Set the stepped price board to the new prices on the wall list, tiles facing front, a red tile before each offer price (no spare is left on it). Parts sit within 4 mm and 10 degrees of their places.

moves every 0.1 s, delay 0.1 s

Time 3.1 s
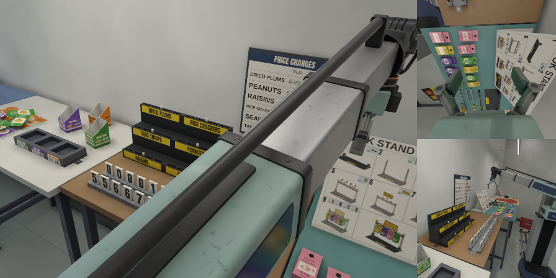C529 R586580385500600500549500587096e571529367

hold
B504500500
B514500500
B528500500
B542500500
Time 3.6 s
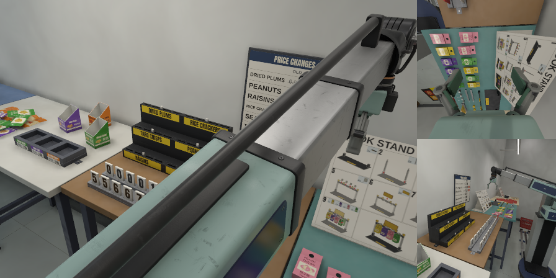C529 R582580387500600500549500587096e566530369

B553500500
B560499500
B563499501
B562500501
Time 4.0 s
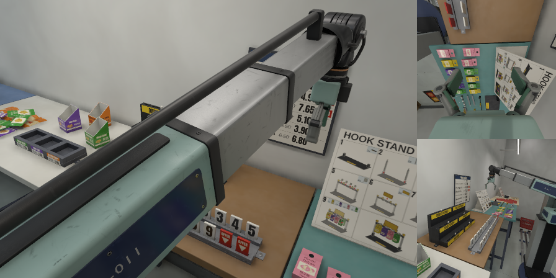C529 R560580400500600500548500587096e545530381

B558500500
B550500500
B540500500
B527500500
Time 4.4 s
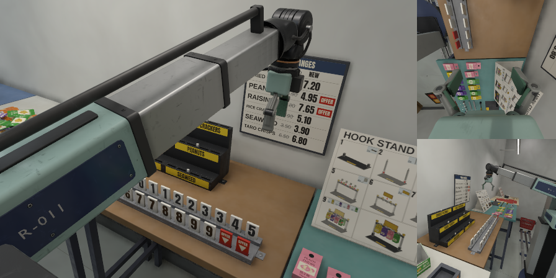C529 R541580411500600500548500587096e525530392

B512500500
hold
hold
R494503499 B501500500
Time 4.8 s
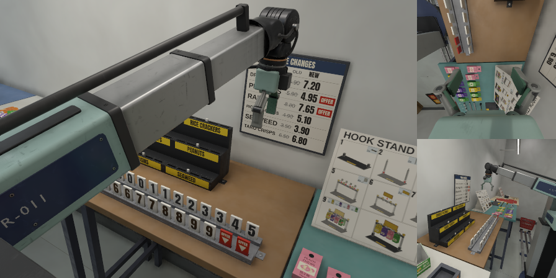C529 R539580412500600500548500587096e523530394

R485506499500500500460
R472512498500500500460
R460518496500500500460
R449524495500500500460
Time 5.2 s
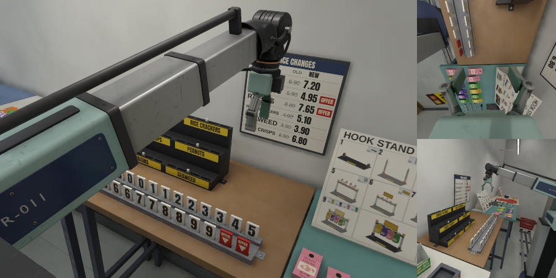C529 R531583412500600500548500587062e516532393

R443527494500500500460
R441529493500500500464
R440531493
R440532493
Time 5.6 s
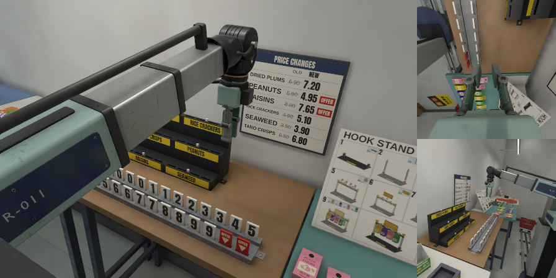C529 R512593410500600500548500587020e498541390

R440533494
R441534494
R442535494
R443536494
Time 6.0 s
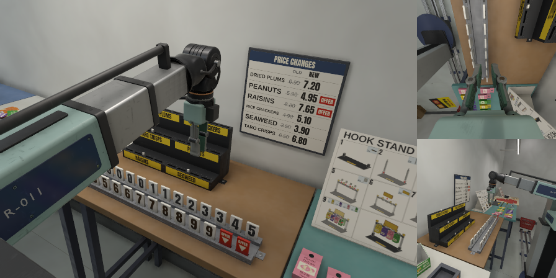C529 R492604409501600500549500587020e480551387

R444537494
R446539494
R449540494
R457538495
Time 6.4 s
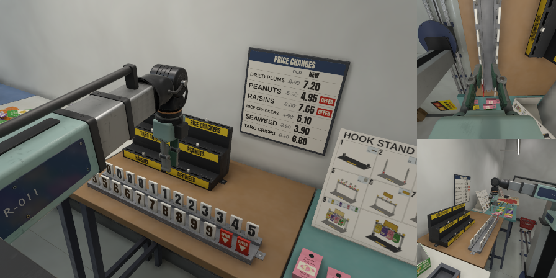C529 R474617408501600500548500587020e465562385

R466534496
R476526497
R485518499
R492510499
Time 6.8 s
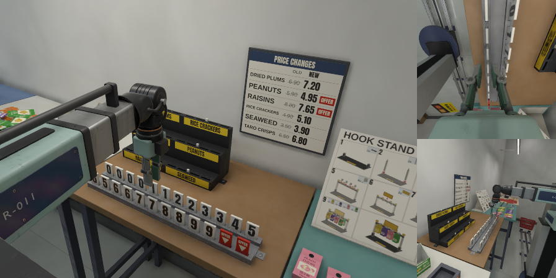C529 R465626407500600500548500587020e457570383

R497505500
hold
hold
hold
hold
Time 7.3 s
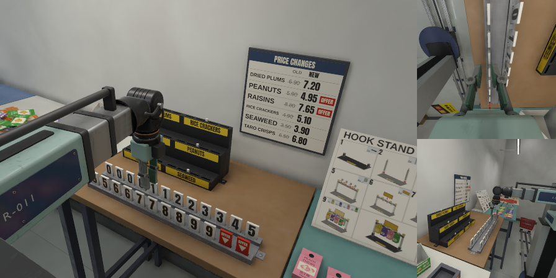C529 R464628407500600500548500587020e456571383

hold
R501505501500499500500
R502512501
R504525503
R506536504
R505540504
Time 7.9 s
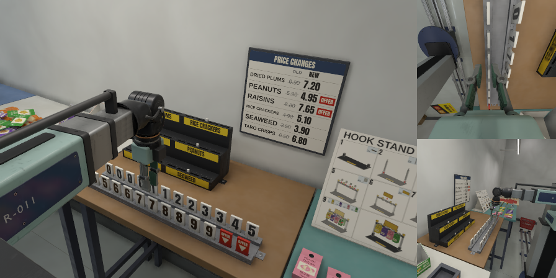C529 R465632407500600500548500588020e457576384

R503539502
R501530500
R500521500
R500511500
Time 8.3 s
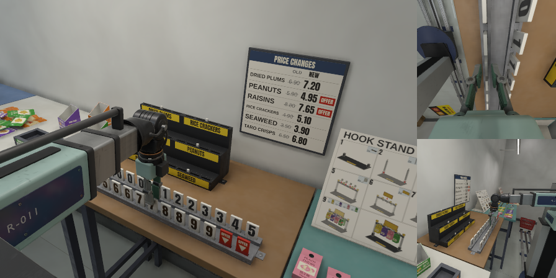C529 R466644408500600500548500588020e458585385

hold
hold
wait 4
R500500500500500500480
hold
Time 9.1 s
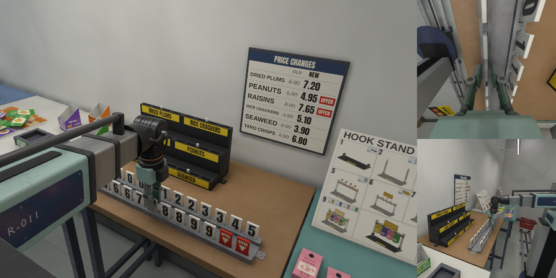C529 R466646408500600500548500588020e458586385

hold
hold
hold
hold
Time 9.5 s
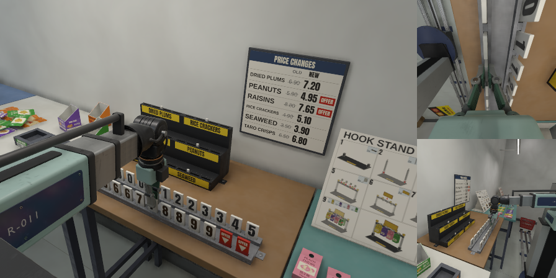C529 R466646408500600500548500588005e458586385

R500496500
R500488500
R501479500
R501474501
R502470509
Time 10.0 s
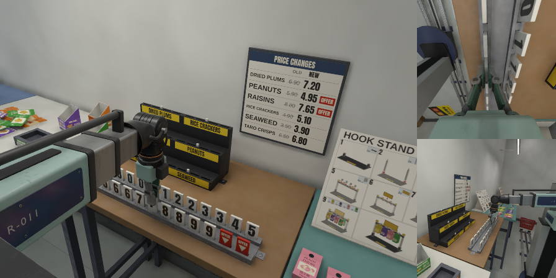C529 R466643408500600500548500588005e458584385

R503468520
R503465534
R500463547
R496462556
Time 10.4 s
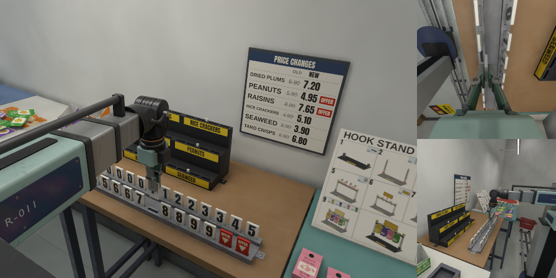C529 R467631415500600500548500588005e459573393

R492463562
R488465564
R487466565
R485467566
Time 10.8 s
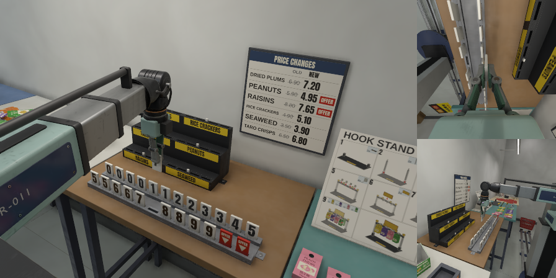C529 R465619435500600500548500588005e458563414

R485468566
R484470567
R484470567
R484472568
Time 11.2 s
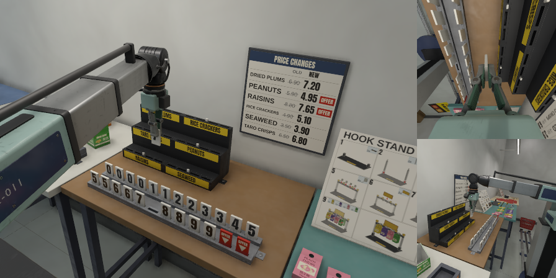C529 R461609457500600500548500588005e455553436

R484472568
R484473569
R484475569
R485479568
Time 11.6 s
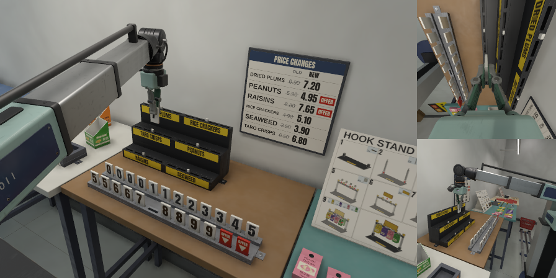C529 R456600479500600500548500588005e451545458

R487484565
R489492558
R492501548
R495509534
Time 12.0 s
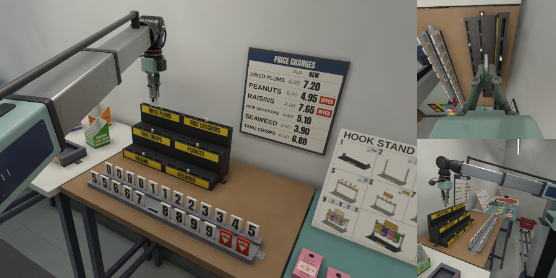C529 R453595500500600500548500588005e449542478

R498513519
R500512508
R500508502
hold
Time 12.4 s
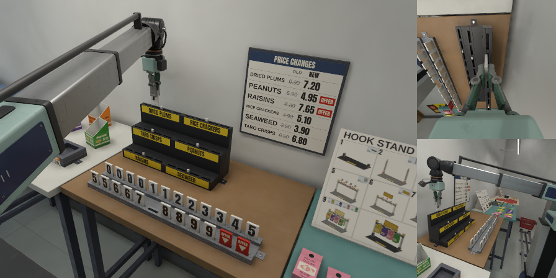C529 R452599507500600500548500588005e449545483

hold
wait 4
R501501500
R502503501
R504504501
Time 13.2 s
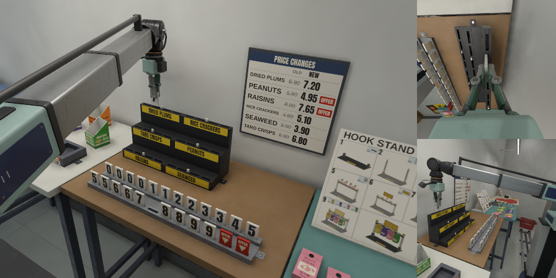C529 R452599507500600500548500588005e449546483

R503506501
R502507500
R500507500
R500507500
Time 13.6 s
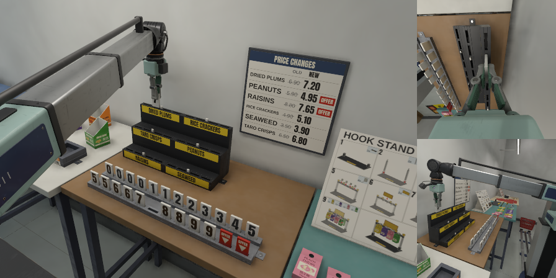C529 R453601507500600500548500588005e450547483

R500507500
R500507500500500500514
R500506500
R500504500
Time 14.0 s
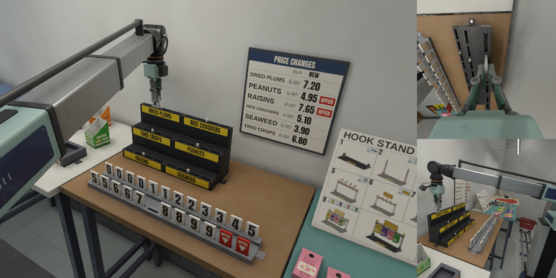C529 R453604507500600500548500588013e450549483

hold
hold
hold
hold
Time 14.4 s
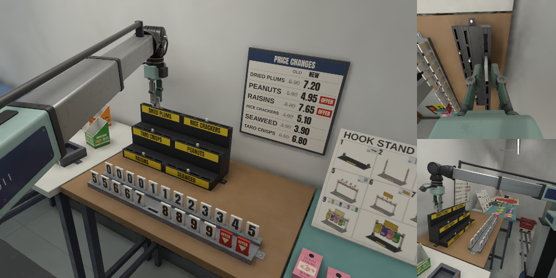C529 R453604507500600500548500588020e450550483

R500492500
R501483500
R502474498
R505471493
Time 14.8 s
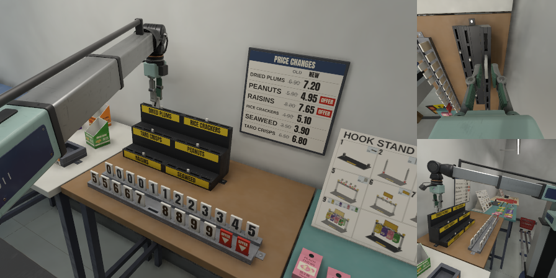C529 R453600507500600500548500588020e450546483

R509476482500501500500
R512484469
R516496455
R519506444
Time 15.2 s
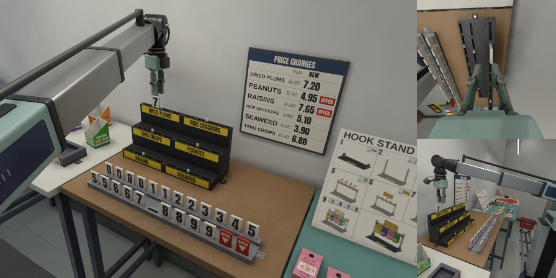C529 R457594499500600500548500588020e452541474

R522516437
R523522434
R522526434
R522528434
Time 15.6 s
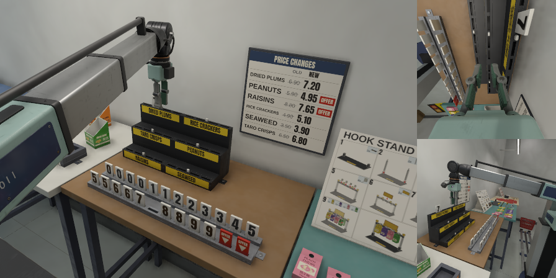C529 R463600478500600500548500587020e458546453

R522530435
R522531435
R521532436
R521533436
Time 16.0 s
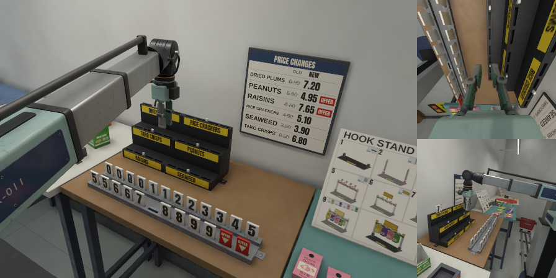C529 R469609459500600500548500587020e462553437

R521535437
R521536437
R521538439
R521540440
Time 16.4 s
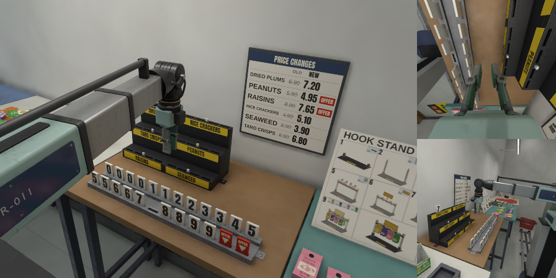C529 R476622435500600500548500587020e468566412

R521542445
R519544451
R517545464
R513543477
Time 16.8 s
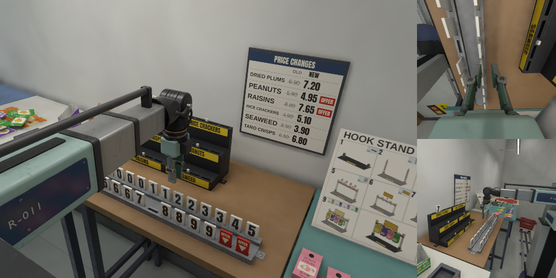C529 R482636419500600500548500587020e472578396

R509535489
R504525496
R502514499
hold
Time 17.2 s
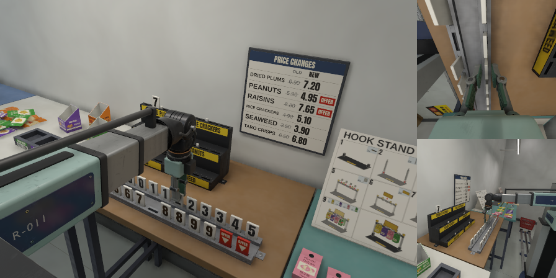C529 R484646416500600500548500587020e474586393

hold
hold
R500500500500501500480
hold
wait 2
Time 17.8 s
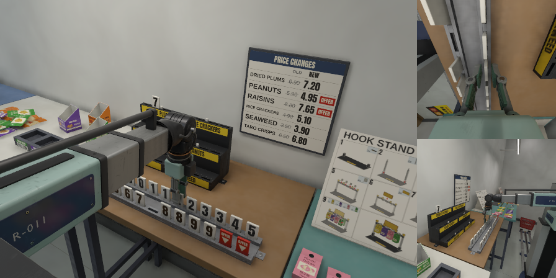C529 R484646416500600500549500587011e474587393

hold
hold
R500499500
R500492500
R500482500
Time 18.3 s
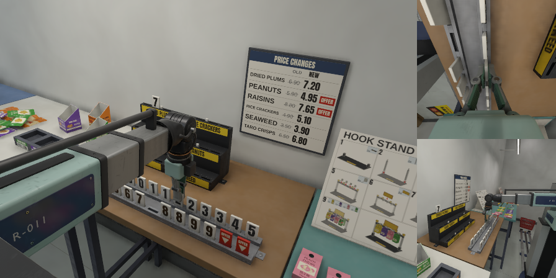C529 R484646416500600500549500587005e474586393

R500466502
R501453506
R499447520
R496446535
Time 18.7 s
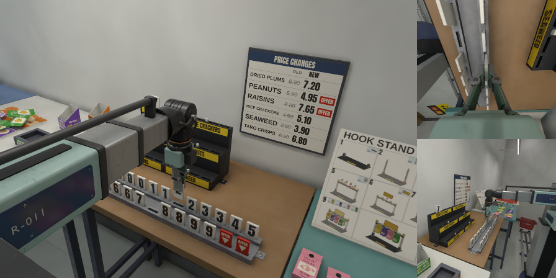C529 R484633418500600500549500587005e474575395

R491451550
R487456558
R484461563
R483466565
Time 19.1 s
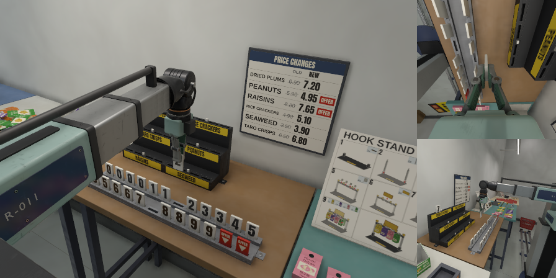C529 R481618435500600500549500587005e472562412

R482469567
R481471567
R480472568
R480473568
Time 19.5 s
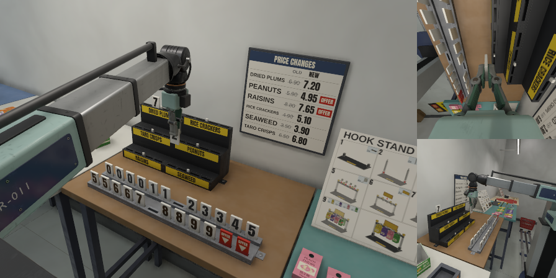C529 R476608457500600500549500587005e468553434

R480475568
R480476569
R480479569
R480483569
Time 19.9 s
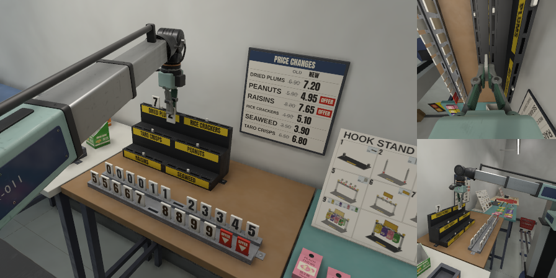C529 R470600480500600500549500587005e464546456

R482491565
R484498556
R489506538
R494510520
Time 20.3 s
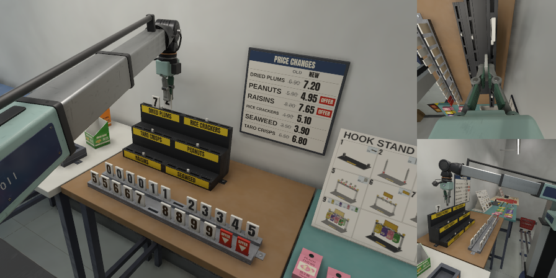C529 R465598499500600500549500587005e460544475

R498509506
R500505501
R500502500
hold
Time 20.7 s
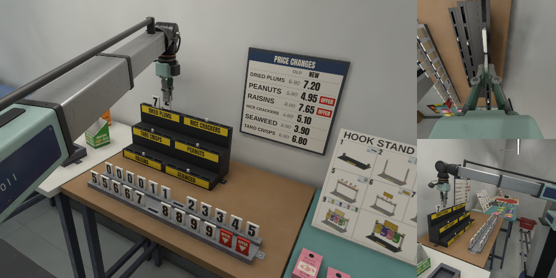C529 R465600501500600500549500587005e460546476

hold
R500501500
R500503500
R500506500
R500507500
R500507500
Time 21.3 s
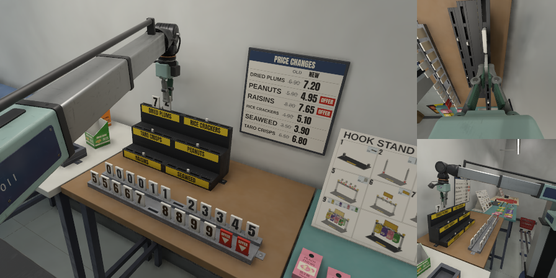C529 R465601501500600500549500587005e460548476

R500507500
R500507500
R500507500500500500514
hold
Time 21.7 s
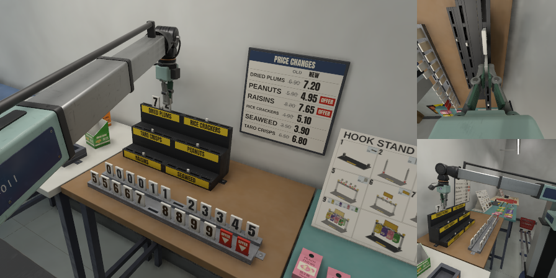C529 R465604501500600500549500587005e460550476

hold
hold
hold
hold
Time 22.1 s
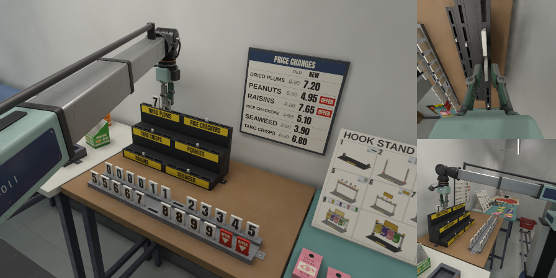C529 R465604501500600500549500587020e460550476

hold
R500492500
R500483500
R498474498
R496471495
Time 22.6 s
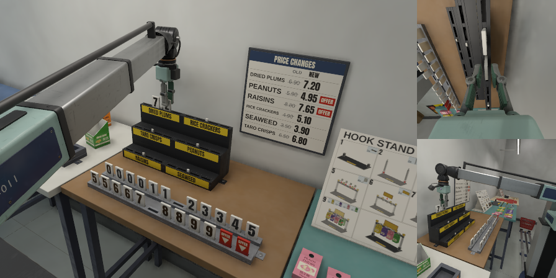C529 R465602501500600500549500587020e460546476

R489476487
R481485478
R472498467
R466510459
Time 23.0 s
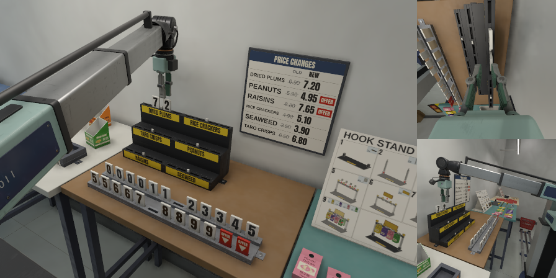C529 R461594496500600500549500587020e455541471

R463522453
R461531451
R460537450
R460540451
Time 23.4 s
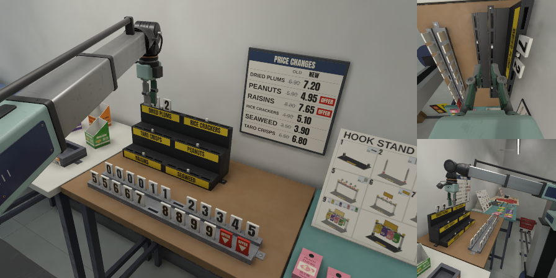C529 R448601482500600500549500587020e443549455

R461543452
R462544453
R464548454
R465549457
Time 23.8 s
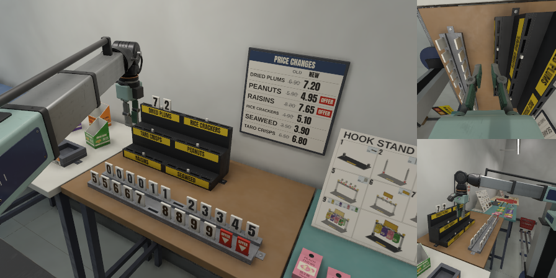C529 R435615466500600500549500587020e431562440

R468552460
R470554465
R478554474
R485551483
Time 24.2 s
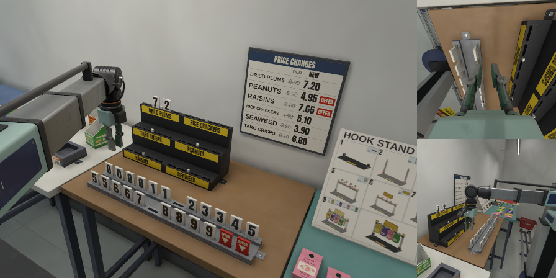C529 R424633454500600500549500587020e422577428

R492540492
R497527497
R499514499
hold
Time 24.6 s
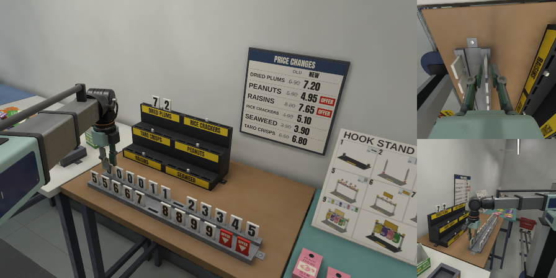C529 R421645451500600500549500587020e421586426

hold
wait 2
R500500500500500500480
hold
hold
